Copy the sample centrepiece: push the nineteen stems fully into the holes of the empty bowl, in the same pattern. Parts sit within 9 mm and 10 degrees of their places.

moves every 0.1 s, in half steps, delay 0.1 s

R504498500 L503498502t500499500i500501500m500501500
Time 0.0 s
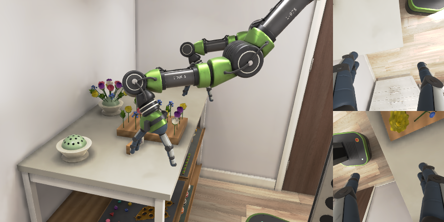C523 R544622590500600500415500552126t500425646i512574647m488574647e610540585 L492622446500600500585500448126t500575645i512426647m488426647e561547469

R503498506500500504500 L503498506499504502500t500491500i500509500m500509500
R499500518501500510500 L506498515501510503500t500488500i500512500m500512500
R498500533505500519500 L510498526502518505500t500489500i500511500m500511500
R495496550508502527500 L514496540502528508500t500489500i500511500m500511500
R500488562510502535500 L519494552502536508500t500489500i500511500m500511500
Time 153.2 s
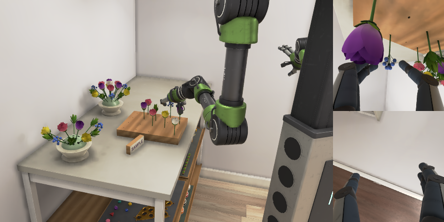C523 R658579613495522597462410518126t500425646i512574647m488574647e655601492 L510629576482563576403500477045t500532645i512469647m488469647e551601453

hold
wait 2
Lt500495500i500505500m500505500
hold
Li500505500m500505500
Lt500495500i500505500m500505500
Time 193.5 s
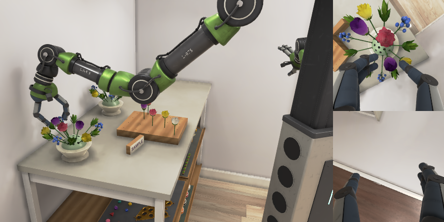C523 R658579613495522597461410518126t500425646i512574647m488574647e655601492 L399614491521597511415523453046t500532646i512469647m488469647e485573474

L494450494
L497442496
L510444510502502501500
L527452529501506503500
L549468552503510504500
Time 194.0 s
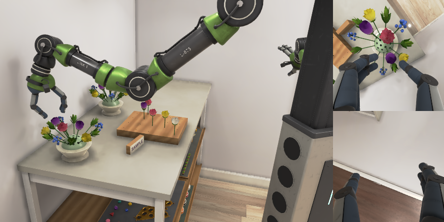C523 R658579613495522597461410518126t500425646i512574647m488574647e655601492 L399604491520597512415523453046t500532646i512469647m488469647e484571475

L568480572503512506500
L581492589505514507500
L589500595505514507500
L591506599505516507500
L594510598505516507500
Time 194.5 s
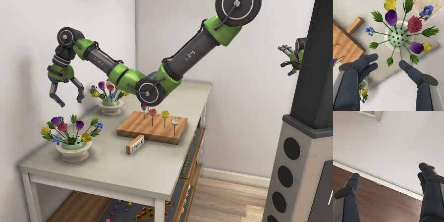C523 R658579613495522597461410518126t500425646i512574647m488574647e655601492 L414601509516598512409519462046t500532646i512469647m488469647e496580481

L594514598505516507500
L592518597505516507500
L591518599505516507500
L591520599507516508500
L591522599507516508500
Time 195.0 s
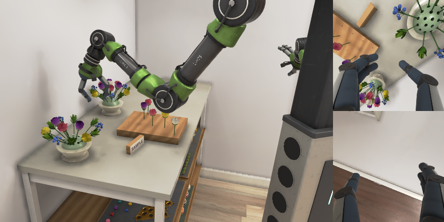C523 R658579613495522597461410518126t500425646i512574647m488574647e655601492 L434605531511598514404515475046t500532646i512469647m488469647e510587486

L592522597507516508500
L592522597505516507500
L592524597505514507500
L591526596504514509500
L591528596505516507500
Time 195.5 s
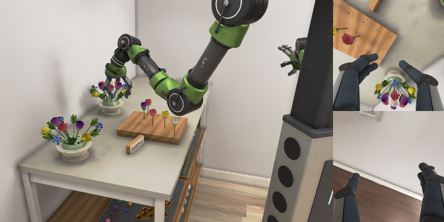C523 R658579613495522597461410518126t500425646i512574647m488574647e655601492 L454610553507598516401509486046t500532646i512469647m488469647e522591490

L587528594507516508500
L585530593505514507500
L578528582505512507500
L568526575505512507500
L556526561504510505500
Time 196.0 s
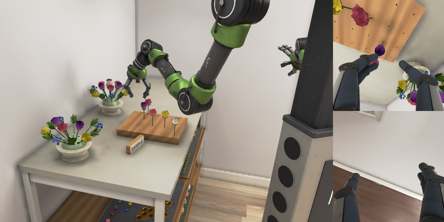C523 R658579613495522597461410518126t500425646i512574647m488574647e655601492 L471616572503598519400503496046t500532646i512469647m488469647e529592493

L545526550503508504500
L531528535503506502500
L520534522
L508536514
L505534507
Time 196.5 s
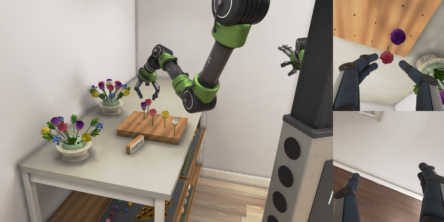C523 R658579613495522597462410518126t500425646i512574647m488574647e655601492 L481624584501598521400500503046t500532646i512469647m488469647e533592496

L501524503
L500512500
hold
hold
L501498498
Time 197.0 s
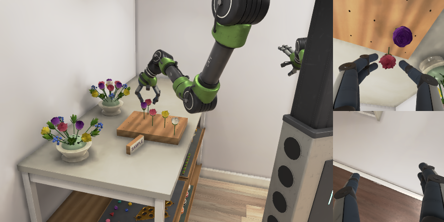C523 R658579613495522597462410518126t500425646i512574647m488574647e655601492 L481628585501598521400501503046t500532646i512469647m488469647e533592496

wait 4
L499500497
hold
hold
hold
Lt500494500i500506500m500505500
hold
Lt500494500m500505500
Lt500494500i500506500m500505500
Lt500494500i500506500m500505500
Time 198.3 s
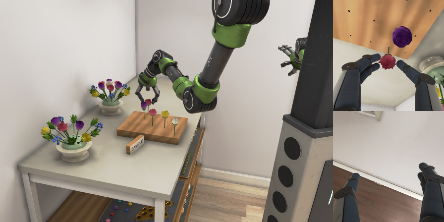C523 R658579613495522597462410518126t500425646i512574647m488574647e655601492 L480628585501598521400501503034t500526646i512475647m488474647e533592496

Lt500494500i500506500m500505500
Lt500499499i500501499m500505500
Lt500495498i500504498m500502499
Lt500492497i500507498m500504499
hold
L499492497t500493498i500506499
L499476497
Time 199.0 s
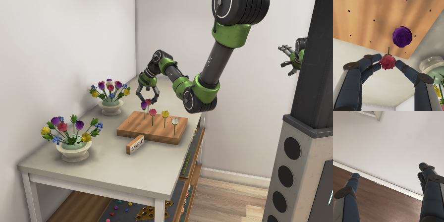C523 R658579613495522597462410518126t500425646i512574647m488574647e655601492 L481628585501598521400501503029t500523645i512477647m488477647e533592496

L499460497
L501446498i500507498
L497442496
L487446486498498499500t500493498
L470456472497498498500m500505498
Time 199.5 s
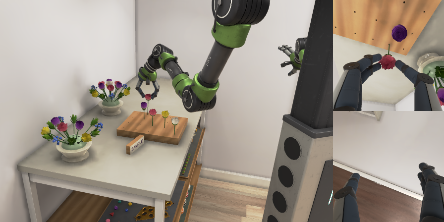C523 R658579613495522597462410518126t500425646i512574647m488574647e655601492 L480619584501598521400501503029t500523645i512477647m488477647e532590498

L449464451493496496500
L430468433490494494500
L417470419489492491500
L407472412489492491500
L405472408489490491500
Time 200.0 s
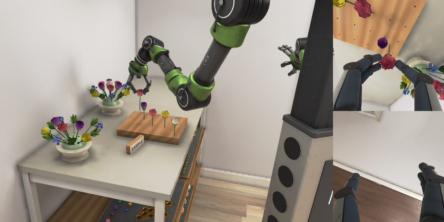C523 R658579613495522597462410518126t500425646i512574647m488574647e655601492 L467611572505599515400505498029t500523645i512477647m488477646e524589497

L403474407489490491500
L403476407487490490500
L403478407486492492500
L404480405486492492500
L403480407488492493500
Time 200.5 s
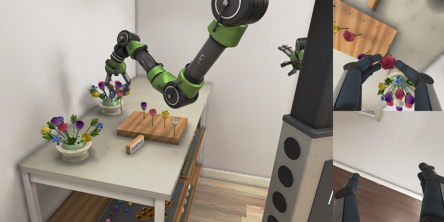C523 R658579613495522597461410518126t500425646i512574647m488574647e655601492 L445606552511599507401511491029t500523645i512477647m488477646e511585495

L403480407489490491500
L403482407489490491500
L404484405489490491500
L405486408488492493500
L406486409488492493500
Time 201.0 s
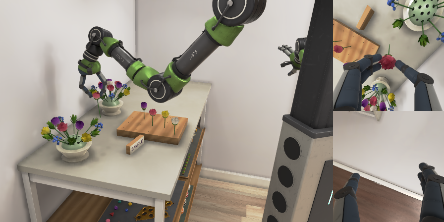C523 R658579613495522597461410518126t500425646i512574647m488574647e655601492 L423603531518598499403517482029t500523645i512477647m488477646e496577491

L412488415488492493500
L424492423490492494500
L436498434491494495500
L448502446493496496500
L457506458495496497500
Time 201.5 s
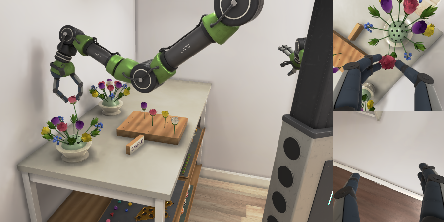C523 R658579613495522597461410518126t500425646i512574647m488574647e655601492 L406602515523597493405521476029t500523645i512477647m488477646e485568488

L471512470
L485516482497498501500
L496512491
hold
hold
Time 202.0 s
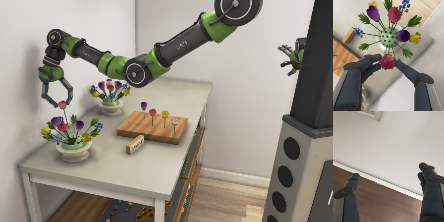C523 R658579613495522597461410518126t500425646i512574647m488574647e655601492 L400605509525596490406522473029t500523645i512477647m488477646e481564487

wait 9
L504496497
hold
hold
L503496499
hold
hold
L506502497
L511510492
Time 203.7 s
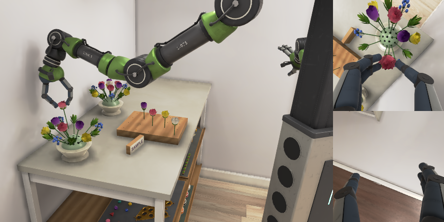C523 R658579613495522597461410518126t500425646i512574647m488574647e655601492 L400605509525596490406521473029t500523645i512477647m488477646e481564487

L515518490
L515522490
L512522491
L509520491
L509516491
